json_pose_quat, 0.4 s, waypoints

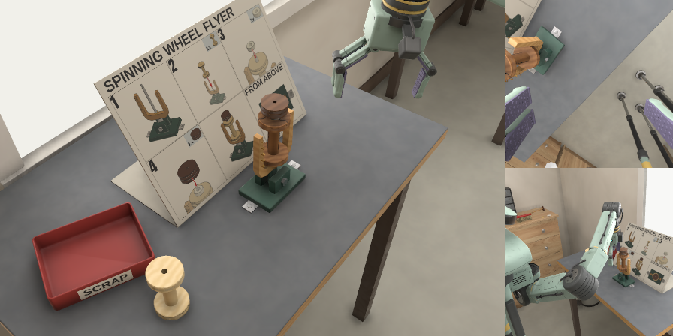R 619 -154 252, 7 7 -99, -82 -56 -10, 120. Base. Camera 409 510 763, 40 -58 -72, -83 -56 -1
{"arm": {"position": [0.619, -0.154, 0.252], "rotation": [0.049, -0.883, 0.467, -0.013], "gripper": 0.120}, "base": [0.000, 0.000, 0.000]}

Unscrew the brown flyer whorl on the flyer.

{"arm": {"position": [0.723, -0.103, 0.274], "rotation": [0.073, -0.752, 0.655, -0.013]}}
